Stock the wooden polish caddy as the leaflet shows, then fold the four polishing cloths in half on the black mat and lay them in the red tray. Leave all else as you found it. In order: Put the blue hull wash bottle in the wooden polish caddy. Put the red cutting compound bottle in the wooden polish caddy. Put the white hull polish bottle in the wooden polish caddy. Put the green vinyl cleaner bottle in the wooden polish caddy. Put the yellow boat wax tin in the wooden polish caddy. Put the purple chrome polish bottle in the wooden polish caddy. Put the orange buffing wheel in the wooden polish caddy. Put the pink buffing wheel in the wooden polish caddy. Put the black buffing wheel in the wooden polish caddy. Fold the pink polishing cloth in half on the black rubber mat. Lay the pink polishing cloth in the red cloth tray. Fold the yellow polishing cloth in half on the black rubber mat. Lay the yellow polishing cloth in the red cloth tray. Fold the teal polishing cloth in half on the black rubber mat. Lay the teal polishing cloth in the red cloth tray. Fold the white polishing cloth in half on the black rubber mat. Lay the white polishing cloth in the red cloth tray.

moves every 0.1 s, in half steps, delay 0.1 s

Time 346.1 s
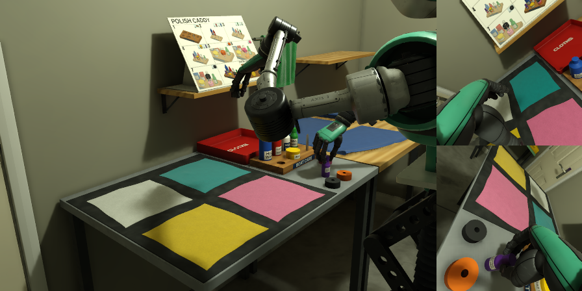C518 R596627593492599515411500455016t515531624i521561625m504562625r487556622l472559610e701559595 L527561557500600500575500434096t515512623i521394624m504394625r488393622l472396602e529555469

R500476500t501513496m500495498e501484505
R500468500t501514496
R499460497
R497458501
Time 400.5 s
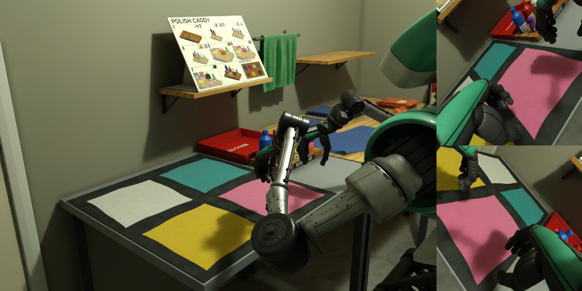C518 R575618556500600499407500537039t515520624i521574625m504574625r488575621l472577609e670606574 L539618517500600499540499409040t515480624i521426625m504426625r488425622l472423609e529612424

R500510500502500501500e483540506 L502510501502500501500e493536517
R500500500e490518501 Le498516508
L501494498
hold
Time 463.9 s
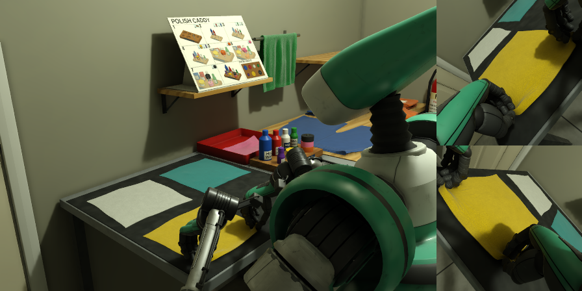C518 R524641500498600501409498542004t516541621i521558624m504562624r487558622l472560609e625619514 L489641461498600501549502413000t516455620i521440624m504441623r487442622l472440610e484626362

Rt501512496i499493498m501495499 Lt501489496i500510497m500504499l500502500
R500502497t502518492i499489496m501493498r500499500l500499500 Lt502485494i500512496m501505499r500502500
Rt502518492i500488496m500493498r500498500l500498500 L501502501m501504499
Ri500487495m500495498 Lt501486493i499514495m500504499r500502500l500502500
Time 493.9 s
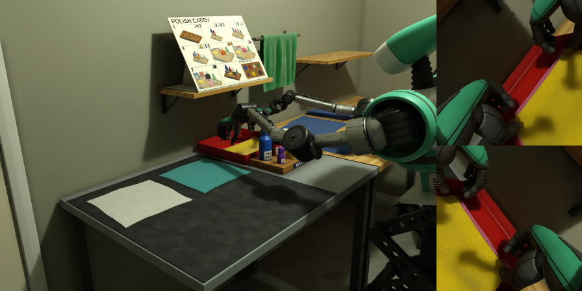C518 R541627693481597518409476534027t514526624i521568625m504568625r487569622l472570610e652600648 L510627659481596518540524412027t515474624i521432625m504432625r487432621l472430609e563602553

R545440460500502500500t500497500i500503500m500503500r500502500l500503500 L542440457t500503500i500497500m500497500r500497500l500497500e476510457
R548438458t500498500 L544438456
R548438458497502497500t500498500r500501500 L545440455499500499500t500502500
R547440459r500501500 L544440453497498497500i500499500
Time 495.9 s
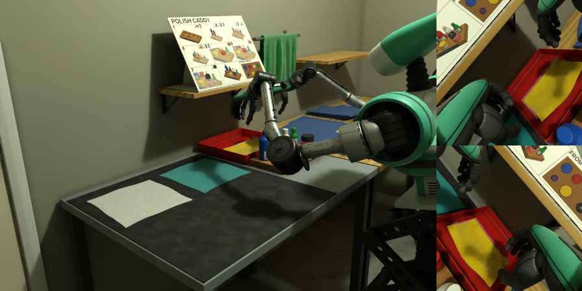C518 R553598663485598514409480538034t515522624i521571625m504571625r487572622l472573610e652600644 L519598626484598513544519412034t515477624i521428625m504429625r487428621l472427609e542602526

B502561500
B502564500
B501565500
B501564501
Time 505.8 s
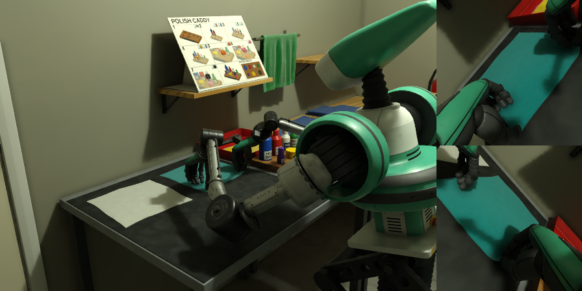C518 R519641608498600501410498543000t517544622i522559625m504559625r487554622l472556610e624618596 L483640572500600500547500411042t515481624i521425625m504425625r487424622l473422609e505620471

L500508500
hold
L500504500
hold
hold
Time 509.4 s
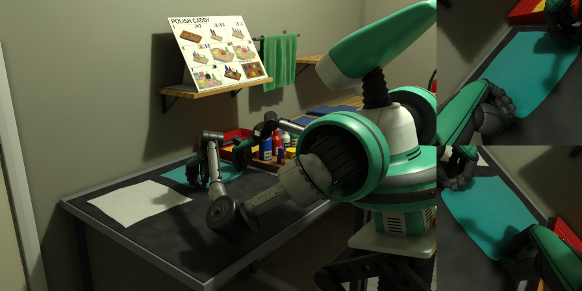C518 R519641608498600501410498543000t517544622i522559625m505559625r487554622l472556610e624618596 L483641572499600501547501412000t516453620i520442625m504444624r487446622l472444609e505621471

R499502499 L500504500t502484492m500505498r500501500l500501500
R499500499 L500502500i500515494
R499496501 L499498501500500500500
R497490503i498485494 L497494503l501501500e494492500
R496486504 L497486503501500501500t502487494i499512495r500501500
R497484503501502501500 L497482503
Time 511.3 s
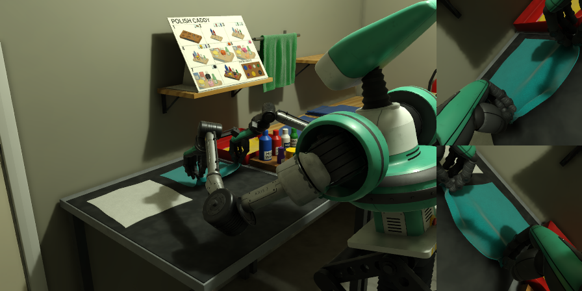C518 R517633610497600502410497544000t516544622i520559625m505558625r487554622l472556610e620615597 L481633574498600502547503412000t516449619i521444625m505447624r487449622l473447609e504617474

R494492505 L496494504
R490488510501500501500 L491488508501500501500
R487484512 L485482511503500503500
R482478516503500503500 L481478515504500504500
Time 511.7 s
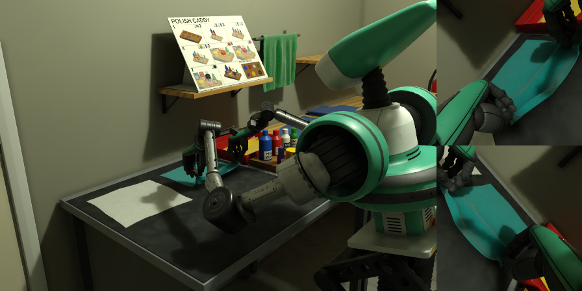C518 R515631612497600503410496544000t516544622i520559625m505558625r487554622l472556610e618614597 L479631576497600503547504412000t516449619i521444625m505447624r487449622l473447609e503616475

R480474519504500504500 L478476518
R479476522 L477474519503500503500
R478474523503500503500 L478472520504500504500
R477476522504498504500 L478476520504500504500
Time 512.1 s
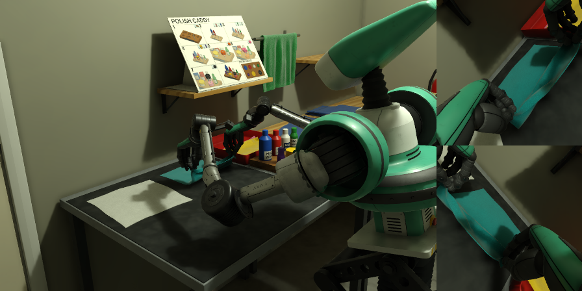C518 R510626617495600505410493544000t516544622i520559625m505558625r487554622l472556610e614610597 L474626580494600505547507412000t516449619i521444625m505447624r487449622l473447609e503612479

R477478522506498503500 L477480519504500504500
R475484523506500503500 L474484522504500504500
R474490525504500504500 L474488525504500504500
R474496527504500504500 L472494526504500504500
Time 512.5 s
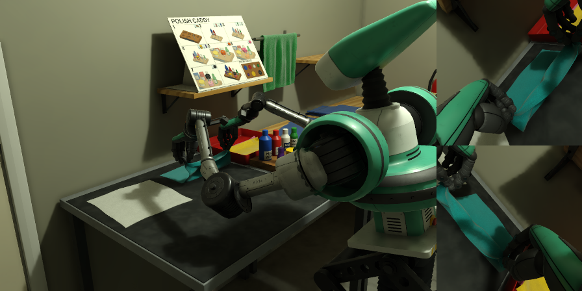C518 R505622622492599508410490543000t516544622i520559625m505558625r487554622l472556610e609607597 L469622585492599508546511412000t516449619i521444625m505447624r487449622l473447609e503609484

R472500529504500504500 L472500526504500504500
R469502529504500504500 L469502526
R471502527504500504500 L469502526504500504500
R474502525 L474500525
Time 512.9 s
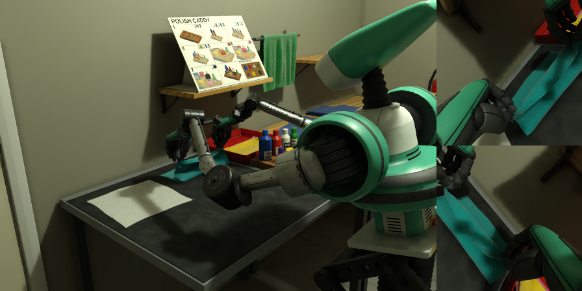C518 R499623628490599511410486542000t516544622i520559625m505558625r487554622l472556610e604605595 L462623591489599510546514412000t516449619i521444625m505447624r487449622l473447609e504606489

R478500520503502503500 L480502519503498503500
R485500514 L485500514503498503500
R491500508503500503500 L491500508503500503500
L496498504
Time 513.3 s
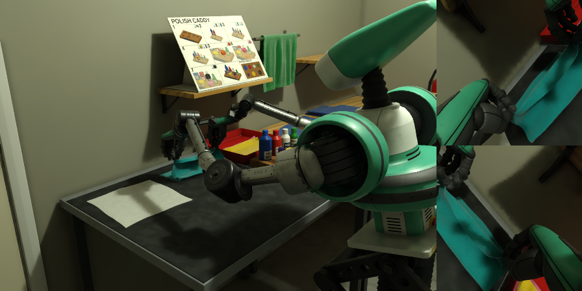C518 R495623632489599512411485543000t516544622i520559625m505558625r487554622l472556610e601603594 L459623594488599512546516413000t516449619i521444625m505447624r487449622l473447609e504604491

hold
hold
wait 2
R499500501 L499502501
R496504504 L497504503
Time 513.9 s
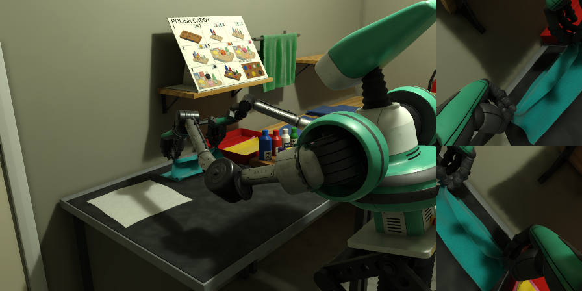C518 R495623632488598512411484542000t516544622i520559625m505558625r487554622l472556610e601603594 L458623594487598512546517413000t516449619i521444625m505447624r487449622l473447609e505604492

R493508507 L494508505501500501500
R490512510501500501500 L491512508
R487514512501500504500 L487516509503500503500
R485516514501500504500 L485516514
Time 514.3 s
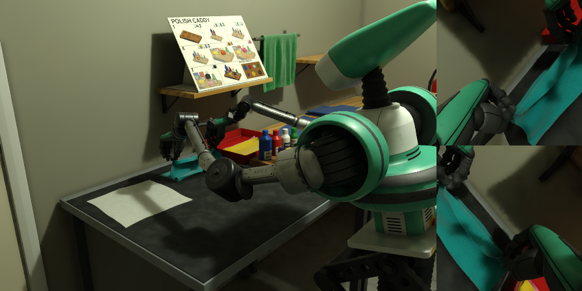C518 R493625634487598513411483542000t516545622i520559625m505558625r487554622l472556610e599602593 L457626596486598513546518413000t516449619i521444625m505447624r487449622l473447609e505604493

R485518516503500503500 L485518514504500502500
R485518516503500503500 L485516514504500502500
R485518514503502503500 L485518511503500503500
R487518512503502503500 L488516511503500503500
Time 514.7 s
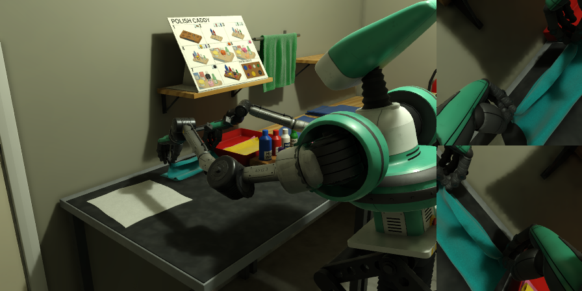C518 R489629637485598514411480542000t516545622i520559625m505558625r487554622l472556610e596602591 L453630599485598515546520413000t516449619i521444625m505447624r487449622l473447609e507603496

R488518511503500503500 L490516510503500503500
R490516510503500503500 L490516510
R491516511503500503500 L491516508503500503500
R491516508 L493516507
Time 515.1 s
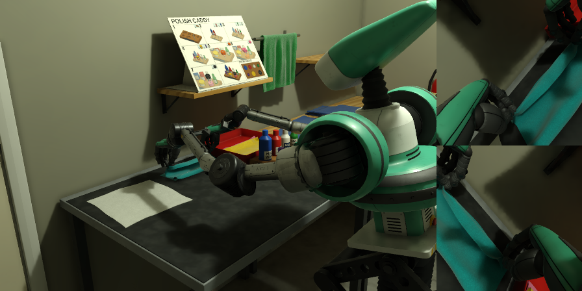C518 R487633640483597516412478542000t516545622i520559625m505558625r487554622l472556610e594601590 L451633601484597517545522414000t516449619i521444625m505447624r487449622l473447609e508602498

R491516508501500501500 L493516507
R491514508503500503500 L493514507501498501500
R493514507 L493512507
R494512505 L494512505501500501500
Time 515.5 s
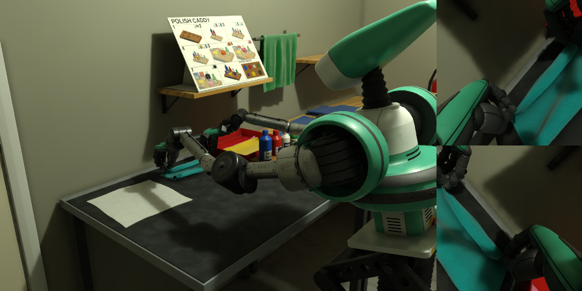C518 R485637642482597517412476542000t516545622i520559625m505558625r487554622l472556610e591600588 L449637603482597517545524414000t516449619i521444625m505446624r487449622l473447609e509601500

R496508504 L496506504
R497504503 L499504501501500501500
hold
L500502500
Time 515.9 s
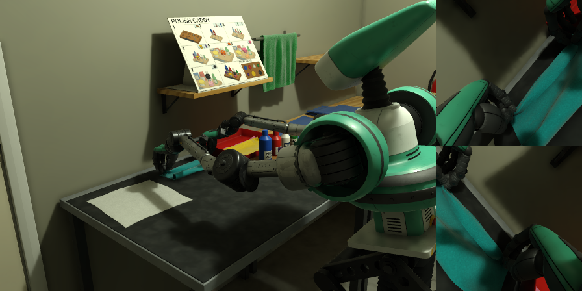C518 R484639643482597517412476542000t516545622i520559625m505558625r487554622l472556610e590599587 L448638604482597518545525414000t516449619i521444625m505446624r487449622l473447609e510601501

hold
hold
R500500500501500501500
Rt502518492i500486495m500494498 L499498501
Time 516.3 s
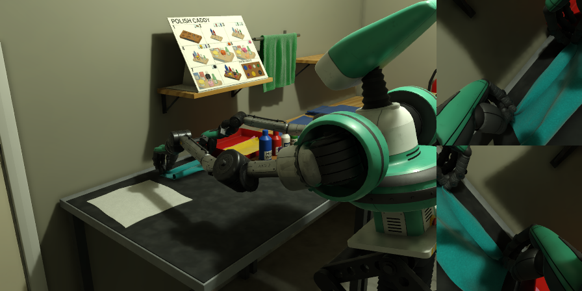C518 R484639643481597518412475542000t516545622i520559625m505558625r487554622l472556610e590600587 L448639604482597518545525414000t516449619i521444625m505446624r487449622l473447609e510601501

R500498503501500501500t502515493i500488496m500495498 L497500503t502493497i499511496m500503499r500499500l500498500
R498498504t501512495i500489496l500499500 L496500504501500501500t500505502i499504498m500499500r500496500l500496500
R497498503503500503500t500508497i500491497m500496499r500499500 L496500504t500513505i499500500m500497502r500494500l500495500
R496498501t500506498i500492498m500497499 L496498504500500503500t500516505i500498500m500494502r500494500l500494500
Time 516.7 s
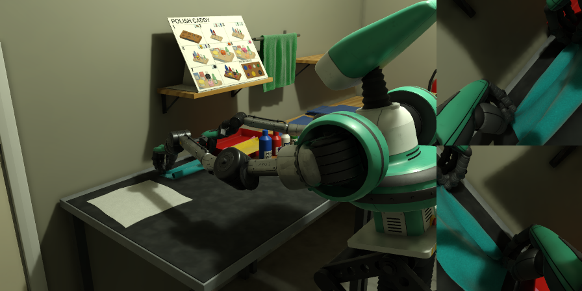C518 R483638643480596519413474541000t516544622i521559625m504558625r487554622l472555610e590600587 L447639604481596519545526414000t515453621i521444625m504446624r487445622l473444609e511599503

R497500503503500500500t500503499i500494498m500498499r500501500l500501500 L497496503501500504500i500498500
R497498503503500500500t499496501i500499500m500501500r500505500l500505500 L497498503i500498500r500497500l500496500
R497498503501500501500t499491501i500502500m500502500r500507500l501506500 L496500501t500503500i500498500m500498500r500497500l500497500
R497498503501500501500t499491501i500503500l500506500 L497496503501500501500i500498500
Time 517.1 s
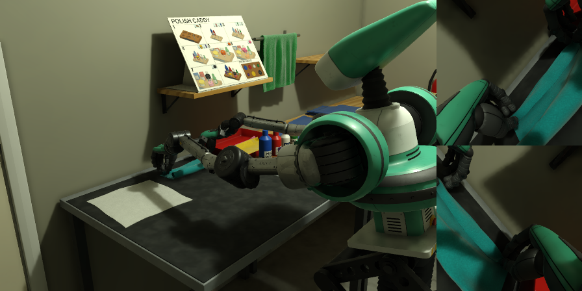C518 R483638644479596520413473541003t516540623i521557625m504559625r487557622l472559610e589599586 L446639605479596519544527414010t515466625i521441625m504441625r487440622l473438609e511599503

R497498503501500501500t499491501i500505500m500503500r500505500l500505500 L498496504t500503500i500497500m500497500r500497500l500497500
R499498501501500501500t500495501i500503500 L497500503501500501500t500502500l500498500
R499498501501500501500t500496500i500504500m500504500r500504500l500504500 L497498503t500504500i500496500m500496500r500497500l500497500
R497498503501500501500t500497500 L497498503501500501500t500502500i500498500m500498500
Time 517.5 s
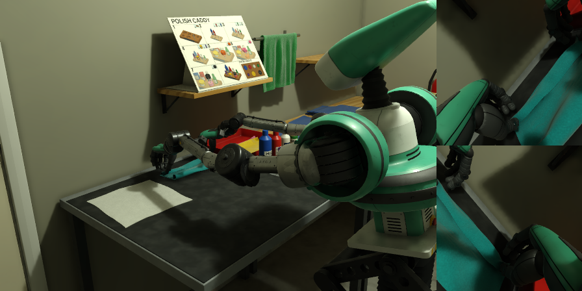C518 R482638645478595521413471540016t515531624i521562625m504562625r487562622l472564610e588599586 L446638606478596520544528415016t515468625i521438625m504438625r487437622l473435609e512597504

R497494503t500497500i500503500m500504500r500504500l500504500 L499494501t500504500i500496500m500497500r500497500l500496500
R499490501t500497500i500503500 L499490501t500502500i500498500l500498500
R500484500t500497500i500503500m500503500r500503500l500503500 L500482500t500504500i500496500m500496500r500496500l500496500
R501478499t500497500i500503500r500503500l500503500 L501478499t500502500i500498500m500498500r500498500l500498500
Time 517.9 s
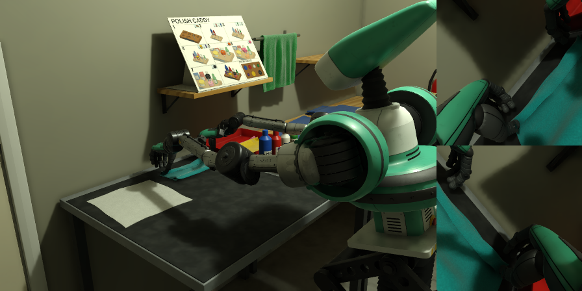C518 R482637645478595521413471540022t515528624i521565625m504566625r487566622l472568610e588598586 L445637606478595521544529415022t515471625i521435625m504435625r487435622l473432609e512597505

R501476499t500497500i500503500m500503500r500503500l500503500 L500478497t500504500i500497500m500496500r500496500l500496500
R501478499t500497500i500503500m500503500r500503500l500503500 L501480499t500502500m500498500r500498500l500498500
R501482499 L501482499t500503500i500497500m500497500r500497500l500497500
R501488499 L500488500
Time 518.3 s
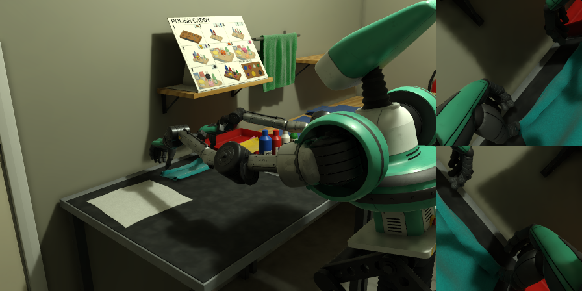C518 R482632645478595521413471540030t515525624i521569625m504569625r487570622l472572610e589597587 L445632606478595521544529415029t515475625i521431625m504431625r487431622l473428609e511596504

R501494501 L500494500l500499500
hold
hold
hold
R501500499 L501498499
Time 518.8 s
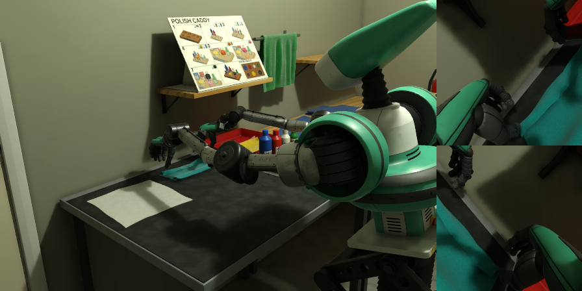C518 R482631645478595521413471540030t515524624i521570625m504570625r487570622l472572610e589597587 L445632606478595521544529415032t515476625i521430625m504430626r487429622l473427609e511596504

R504500496 L506498497 B502501500
R511500495 L511498495 B505502500
R514498492 L514500492 B508503500
R519502491500500500500 L517502489 B511504499
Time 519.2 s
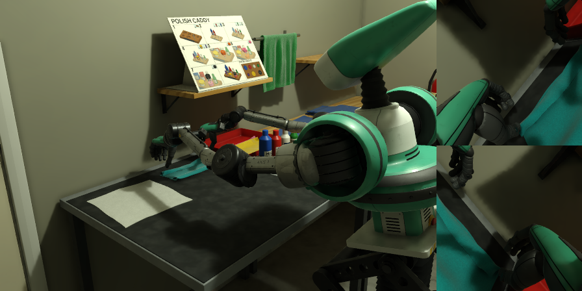C518 R482631645478595522413471540030t515524624i521570625m504570625r487570622l472572610e590600590 L446631606478595521544529415032t515476625i521430625m504430626r487429622l473427609e508599502

R520500489e533520518 L522502488 B512504499
R522500491 L523502489501500499500 B512504499
R519498491 L520500489 B510504500
R516500493 L514496492 B507503500
